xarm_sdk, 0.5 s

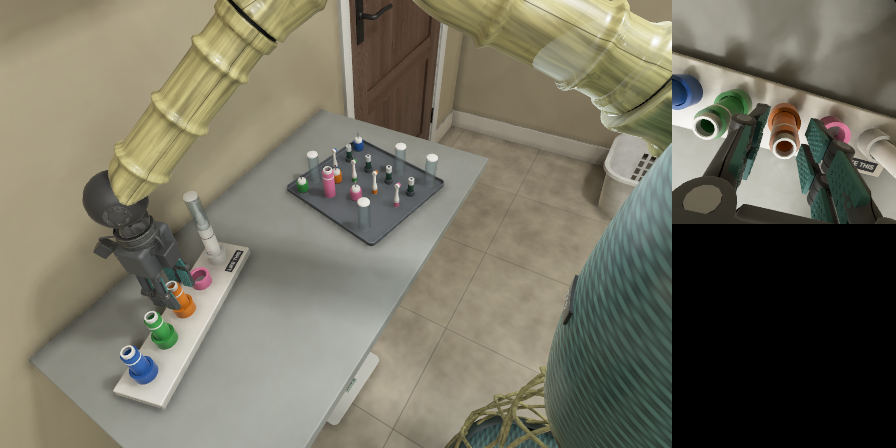R 815 126 92, 0 0 -100, 19 -98 0, 41. Base. Camera 290 367 724, 37 -59 -72, -88 -46 -7
arm.set_servo_cartesian([815.3, 125.8, 92.4, 179.8, 0.2, 10.9])
arm.set_gripper_position(311)
base.move(0.0, 0.0, 0.0)

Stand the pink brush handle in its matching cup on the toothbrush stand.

arm.set_servo_cartesian([814.2, 125.0, 198.2, 179.7, 0.3, 11.0])
